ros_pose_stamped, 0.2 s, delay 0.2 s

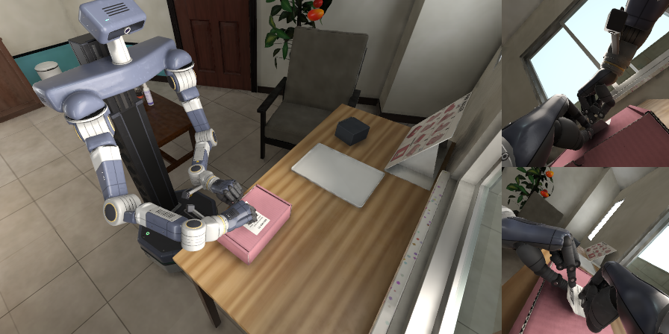R 628 -98 874, 15 48 -87, 25 83 50, 0, tips 21 44 80, 18 46 124, 6 44 74, -10 40 66, -22 39 60. L 586 -88 881, 86 -9 -50, -50 6 -86, 0, tips 16 -39 124, 17 -51 125, 6 -44 67, -10 -42 59, -21 -41 54. Base. Camera 935 -514 1621, -41 59 -70, 83 55 -2
right_pose: {position: {x: 0.6281, y: -0.0985, z: 0.8742}, orientation: {x: 0.139, y: 0.956, z: 0.257, w: 0.039}}
right_gripper: {position: 0.0000}
right_thumb: {thumb_x: 0.0208, thumb_y: 0.0441, thumb_z: 0.0801}
right_index: {index_x: 0.0176, index_y: 0.0459, index_z: 0.1238}
right_middle: {middle_x: 0.0060, middle_y: 0.0438, middle_z: 0.0743}
right_ring: {ring_x: -0.0099, ring_y: 0.0404, ring_z: 0.0661}
right_little: {little_x: -0.0221, little_y: 0.0391, little_z: 0.0599}
left_pose: {position: {x: 0.5862, y: -0.0883, z: 0.8810}, orientation: {x: -0.579, y: 0.645, z: -0.370, w: 0.334}}
left_gripper: {position: 0.0000}
left_thumb: {thumb_x: 0.0160, thumb_y: -0.0395, thumb_z: 0.1241}
left_index: {index_x: 0.0167, index_y: -0.0509, index_z: 0.1253}
left_middle: {middle_x: 0.0062, middle_y: -0.0436, middle_z: 0.0667}
left_ring: {ring_x: -0.0098, ring_y: -0.0416, ring_z: 0.0590}
left_little: {little_x: -0.0215, little_y: -0.0408, little_z: 0.0539}
base: {forward: 0.0000, left: 0.0000, turn_left: 0.000}

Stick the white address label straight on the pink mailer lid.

right_pose: {position: {x: 0.6282, y: -0.0984, z: 0.8573}, orientation: {x: 0.138, y: 0.956, z: 0.257, w: 0.037}}
right_thumb: {thumb_x: 0.0208, thumb_y: 0.0445, thumb_z: 0.0800}
right_index: {index_x: 0.0173, index_y: 0.0482, index_z: 0.1243}
right_middle: {middle_x: 0.0059, middle_y: 0.0438, middle_z: 0.0742}
right_little: {little_x: -0.0222, little_y: 0.0388, little_z: 0.0602}
left_pose: {position: {x: 0.5863, y: -0.0884, z: 0.8810}, orientation: {x: -0.579, y: 0.646, z: -0.370, w: 0.334}}
left_thumb: {thumb_x: 0.0182, thumb_y: -0.0443, thumb_z: 0.1230}
left_index: {index_x: 0.0173, index_y: -0.0455, index_z: 0.1234}
left_middle: {middle_x: 0.0062, middle_y: -0.0436, middle_z: 0.0671}
left_ring: {ring_x: -0.0099, ring_y: -0.0418, ring_z: 0.0588}
left_little: {little_x: -0.0210, little_y: -0.0408, little_z: 0.0538}
